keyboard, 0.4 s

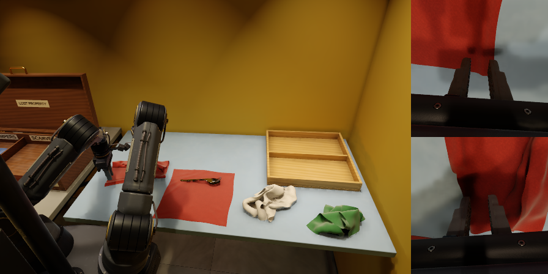R -316 818 950, 0 100 1, -4 -1 100, 22. L -504 812 925, 0 100 -1, 13 -1 -99, 22. Base. Camera 1634, -4 56 83, 100 7 0

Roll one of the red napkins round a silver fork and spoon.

R> d8 f2 s4 k1 q2 L> d7 f7 s3 q1
